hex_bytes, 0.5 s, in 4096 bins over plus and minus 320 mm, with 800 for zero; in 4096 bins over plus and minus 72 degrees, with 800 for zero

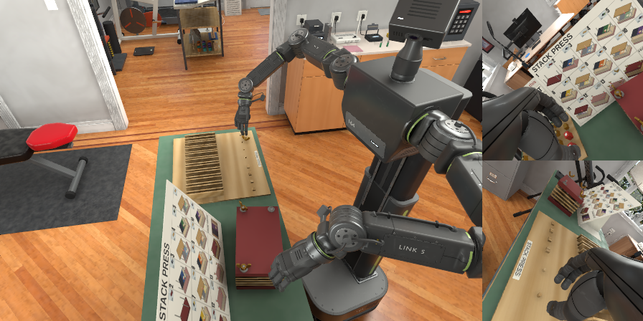R 5 820 1094, 1 100 -1, -21 -1 -98, 23, tips 12 22 105, 20 57 105, 6 57 105, -8 34 55, -18 33 50. L 97 655 323, 0 100 0, 98 0 19, 34, tips 12 -16 104, 17 -62 106, 4 -62 105, -11 -63 102, -23 -65 92. Base. Camera 922, -1 68 74, 100 2 0

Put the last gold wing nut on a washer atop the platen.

7D56D78D7800800790B64800800800800800800800800800800800800800800800800800800800800800938800800800800800800800800800800800800800800800800800800
